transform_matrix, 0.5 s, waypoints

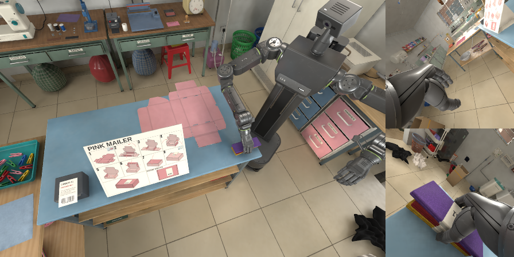R 518 0 833, 0 -1 -100, 39 92 -1, 52, tips 13 4 104, 18 69 106, 4 69 105, -10 68 102, -23 70 92. L 499 384 1051, 26 -5 -97, -95 17 -26, 37, tips 13 -15 105, 18 -64 105, 3 -64 105, -10 -65 102, -23 -67 91. Base. Camera 1124 41 1777, -44 -31 -84, -65 76 6
right matrix: -0.919 0.395 -0.002 0.518 0.395 0.919 -0.005 0.000 0.000 -0.006 -1.000 0.833; gripper: 0.052; thumb: 0.013 0.004 0.104; index: 0.018 0.069 0.106; middle: 0.004 0.069 0.105; ring: -0.010 0.068 0.102; little: -0.023 0.070 0.092
left matrix: -0.174 -0.951 0.257 0.499 -0.985 0.167 -0.048 0.384 0.003 -0.261 -0.965 1.051; gripper: 0.037; thumb: 0.013 -0.015 0.105; index: 0.018 -0.064 0.105; middle: 0.003 -0.064 0.105; ring: -0.010 -0.065 0.102; little: -0.023 -0.067 0.091
base: 0.000 0.000 0.000

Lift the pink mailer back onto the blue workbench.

right matrix: -0.919 0.395 -0.002 0.518 0.395 0.919 -0.006 0.000 0.000 -0.006 -1.000 0.854; gripper: 0.068; thumb: 0.013 -0.005 0.104; index: 0.018 0.080 0.106; middle: 0.004 0.080 0.105; ring: -0.011 0.080 0.102; little: -0.024 0.080 0.090
left matrix: -0.174 -0.951 0.257 0.499 -0.985 0.167 -0.047 0.384 0.002 -0.261 -0.965 1.051; thumb: 0.013 -0.015 0.104; little: -0.023 -0.066 0.092
